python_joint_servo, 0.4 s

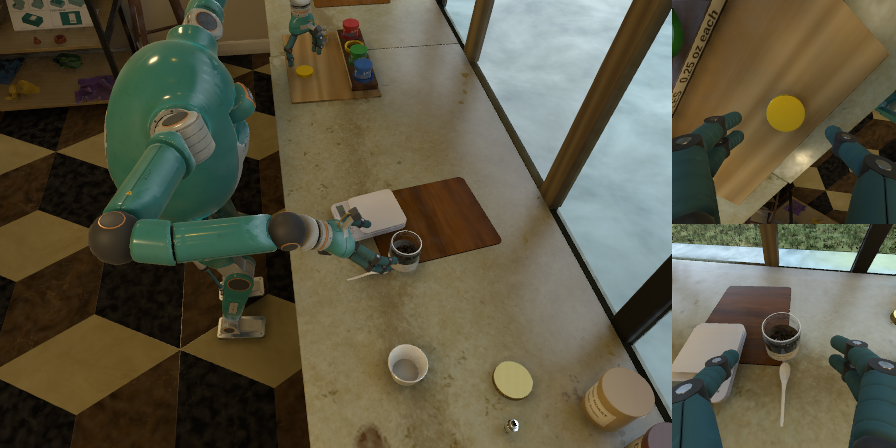R joints 119 132 -113 118 -69 29 -108, 447 -483 124, 80 22 -56, 28 -96 2, 101, tips 0 -60 146, 12 59 147, -12 59 147. L joints 72 100 -46 130 -74 90 -91, 339 329 74, 3 1 -100, -79 -61 -3, 91, tips 0 55 145, 12 -54 147, -12 -53 147. Torso joints 464. Base. Camera 283 -1107 983, 7 62 -78, 99 -10 1
right.servo_j([2.071, 2.304, -1.966, 2.063, -1.212, 0.506, -1.884])
right.gripper.move(0.101)
right.move_thumb(0.000, -0.060, 0.146)
right.move_index(0.012, 0.059, 0.147)
right.move_middle(-0.012, 0.059, 0.147)
left.servo_j([1.263, 1.754, -0.797, 2.272, -1.292, 1.566, -1.593])
left.gripper.move(0.091)
left.move_thumb(0.000, 0.055, 0.145)
left.move_index(0.012, -0.054, 0.147)
left.move_middle(-0.012, -0.053, 0.147)
torso.move(0.464)
base.move(0.000, 0.000, 0.000)

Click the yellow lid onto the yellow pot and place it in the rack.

right.gripper.move(0.102)
right.move_thumb(0.000, -0.061, 0.146)
right.move_index(0.012, 0.058, 0.146)
left.servo_j([1.264, 1.750, -0.796, 2.278, -1.291, 1.567, -1.584])
left.gripper.move(0.092)
left.move_thumb(0.000, 0.054, 0.145)
